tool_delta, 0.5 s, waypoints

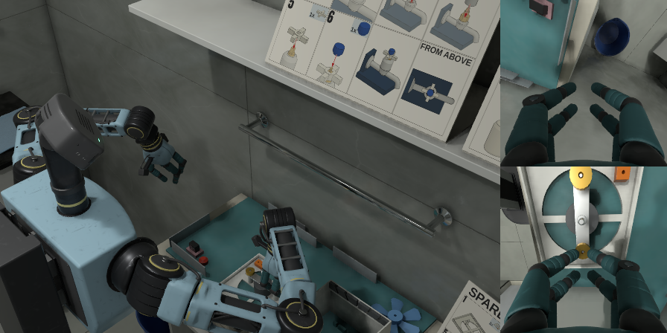R 21 1196 1080, 0 100 0, 71 0 70, 10, tips 18 -14 131, 19 13 131, -19 13 131, -19 -13 131. L -273 1085 1420, 24 94 23, -90 13 43, 20, tips 18 18 131, 19 -18 131, -19 -17 131, -19 18 131. Camera 1264, -3 60 80, 100 5 0

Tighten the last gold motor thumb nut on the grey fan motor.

R501494508500500529490t500523489i500466480m500468480r500532480 L500500500500500500501t501500500i500500501m500500500r500500500
